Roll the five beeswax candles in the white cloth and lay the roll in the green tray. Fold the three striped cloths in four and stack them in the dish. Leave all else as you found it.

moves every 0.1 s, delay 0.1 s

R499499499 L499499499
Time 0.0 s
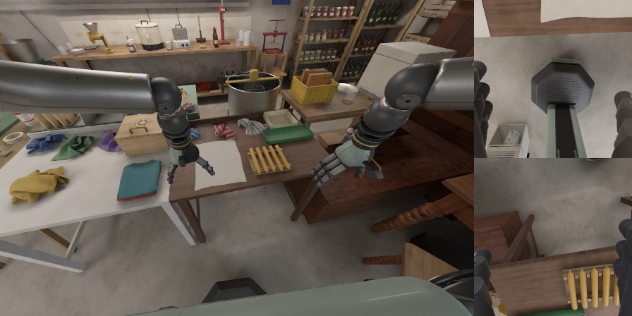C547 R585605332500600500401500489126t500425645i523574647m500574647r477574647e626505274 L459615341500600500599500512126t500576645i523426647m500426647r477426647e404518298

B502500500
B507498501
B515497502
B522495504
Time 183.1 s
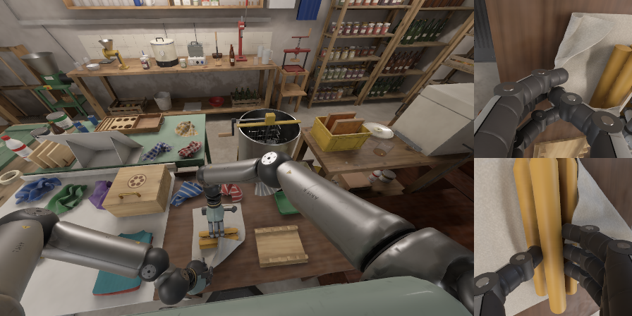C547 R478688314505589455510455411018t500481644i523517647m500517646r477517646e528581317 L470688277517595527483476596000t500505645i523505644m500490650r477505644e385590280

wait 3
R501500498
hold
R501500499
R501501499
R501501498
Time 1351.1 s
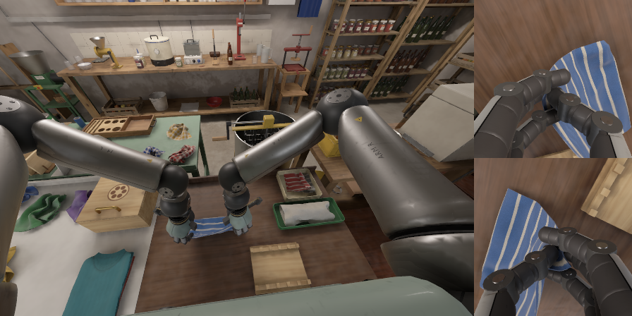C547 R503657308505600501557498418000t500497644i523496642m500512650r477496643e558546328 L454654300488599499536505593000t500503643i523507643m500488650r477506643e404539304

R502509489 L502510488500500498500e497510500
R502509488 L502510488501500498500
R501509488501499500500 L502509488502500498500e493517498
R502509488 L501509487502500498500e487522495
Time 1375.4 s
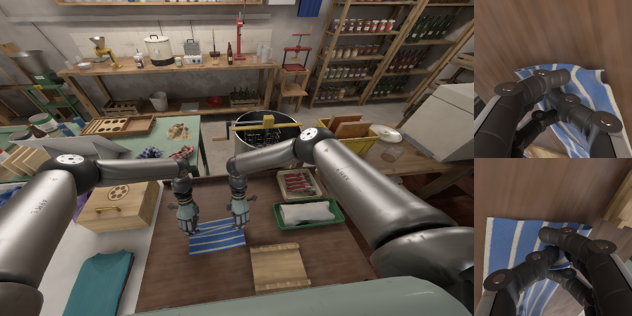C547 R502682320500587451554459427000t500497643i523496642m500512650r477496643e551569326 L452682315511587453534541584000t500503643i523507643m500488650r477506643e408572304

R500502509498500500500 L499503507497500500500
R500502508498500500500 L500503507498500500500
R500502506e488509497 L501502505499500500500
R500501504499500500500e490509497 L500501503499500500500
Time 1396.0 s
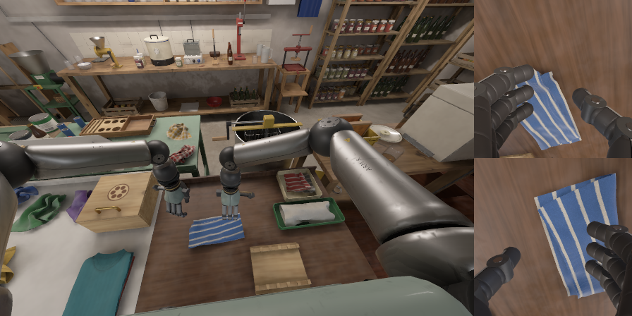C547 R492668332497600496492495400070t500456645i523542647m500543647r477542647e559562328 L442660332503600495524504597040t500530645i523472647m500472647r477472647e388554295

R494500492502517499500 L494492498502498501500
R494500492502517499500t500498500i500502500m500501500r500502500 L493492497502498502500
R494501492501516499500t500495500i500505500m500505500r500505500 L494493497501498502500
R494501493501517499500t500491500i500509500m500508500r500509500 L494493497501498501500
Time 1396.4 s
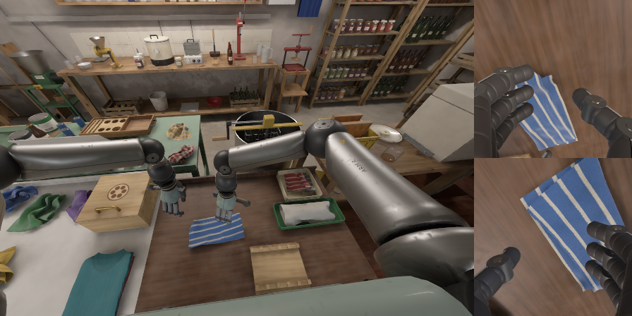C547 R489668329498600499467498406071t500455645i523543647m500543647r477543647e556564327 L439657331501600498521502598040t500530645i523472647m500472647r477472647e386552293

R494502493501517499500t500489500i500511500m500511500r500511500 L494493497501497500500
R493504492501517499500t500491500 L494493497501497500500
R493504492500516500500 L494493496501498501500
R493504492500517501500 L494492496501498501500
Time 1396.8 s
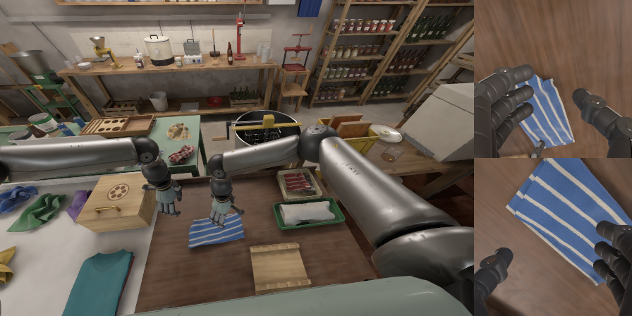C547 R486669326500600500444500417091t500446645i523554647m500554647r477554647e553568326 L436654330501600499517500598040t500530645i523472647m500472647r477472647e383550290

R494505492500517500500 L494493496500498501500
R494505492500517500500 L495493496500497500500
R493505492500517500500 L494493496500497500500
R493504492501517500500e492506497 L494493496500497500500
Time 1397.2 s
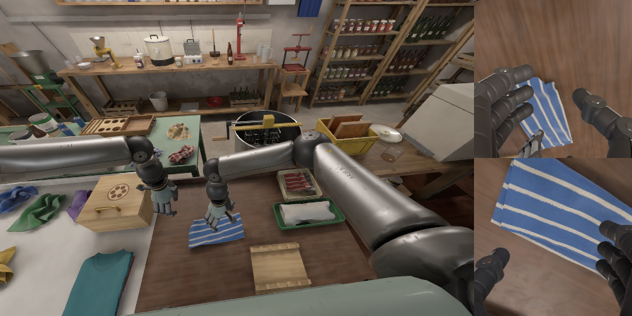C547 R483672323499600499424499435093t500444645i523555647m500555647r477555647e550573325 L433651329500600500513500599040t500530645i523472647m500472647r477472647e380549287

R494504492501517500500e491501498 L494493496
R494505492500517501500e490498499 L494493496500498500500
R494507493500516501500e490503498 L494494496500497500500
R495508493500516500500t500498500i500501500m500501500r500501500e493508497 L494494496500497501500
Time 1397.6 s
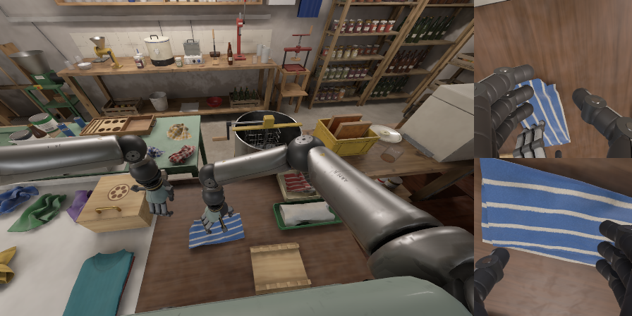C547 R480675320499600500410499457093t500444645i523555647m500555647r477555647e547574324 L429649328500600500510500600040t500530645i523472647m500472647r477472647e378548284

R495509493500515500500 L495494496500498501500
R496509495500513501500 L496494497500498500500
R499510496500510501500 L497495497
R500510498500507500500 L498497497500499500500
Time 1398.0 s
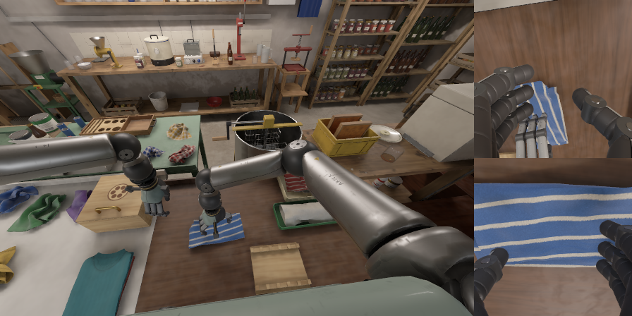C547 R477679318499600500403499477095t500443645i523555647m500555647r477555647e545578323 L427647326500600500506500600040t500530645i523472647m500472647r477472647e376547282

R501506498 L500498499
hold
L501499499
hold
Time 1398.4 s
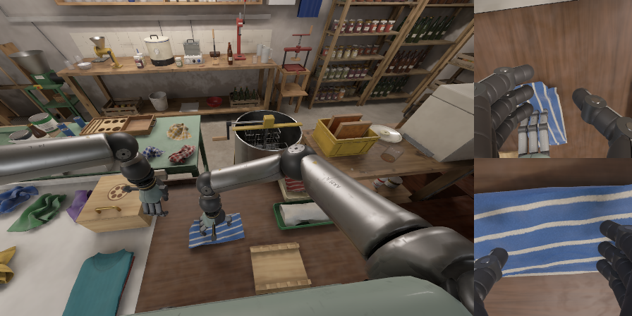C547 R477681317499600499402499481096t500442645i523555647m500555647r477555647e545579322 L426646326500600500506500600040t500530645i523472647m500472647r477472647e376547282

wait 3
R501502499
R500505499
R500508498501500500500
R501510498
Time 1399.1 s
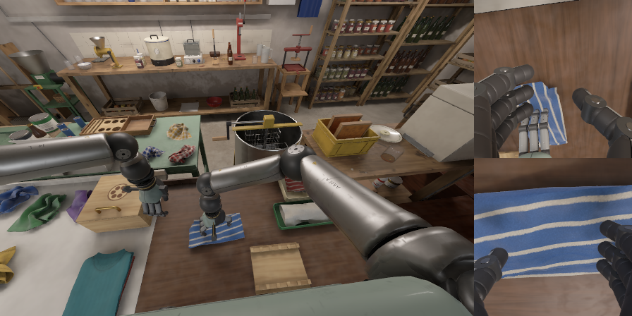C547 R477683318499600500402499481096t500442645i523555647m500555647r477555647e544581322 L426646326500600500506500600040t500530645i523472647m500472647r477472647e376547282

R501509498
R500506498
R500503498
R501501499
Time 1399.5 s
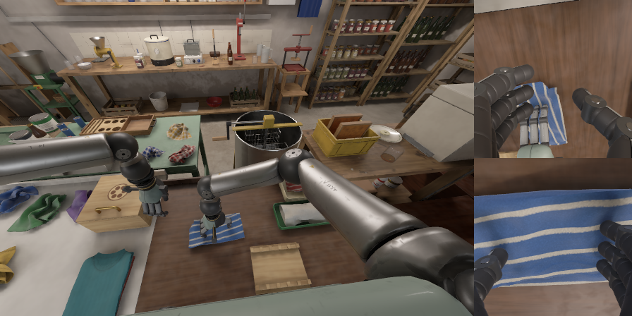C547 R477687317499600500402499481096t500442645i523555647m500555647r477555647e543583321 L426646326500600500506500600040t500530645i523472647m500472647r477472647e376547282

hold
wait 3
R501500499
R501501499
R501502499
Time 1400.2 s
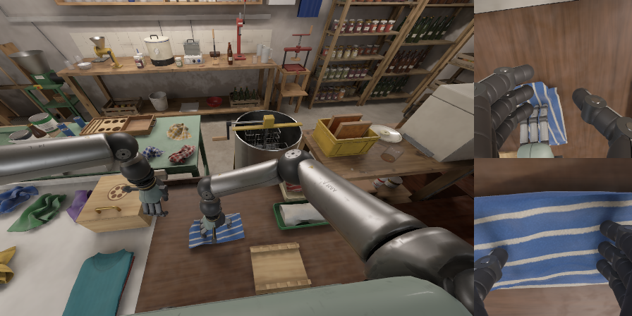C547 R477687317499600500402499481096t500442645i523555647m500555647r477555647e543583321 L426646326500600500506500600040t500530645i523472647m500472647r477472647e376547282

R501503499
R501503499
R502504499i500501500r500501500
Rm500501500
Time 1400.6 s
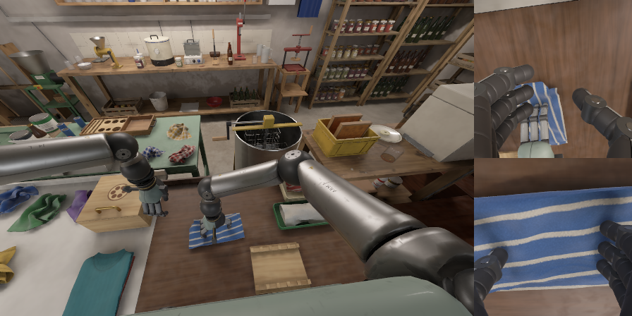C547 R477688317499600500402499481096t500442645i523555647m500555647r477555647e544583321 L426646326500600500506500600040t500530645i523472647m500472647r477472647e376547282

R501503499i500501500
hold
Ri500501500
Rm500501500
Rm500502499r500501499
hold
Rt500500499
Ri500502500r500501500
hold
Rt500502500i500499500m500498500r500498500
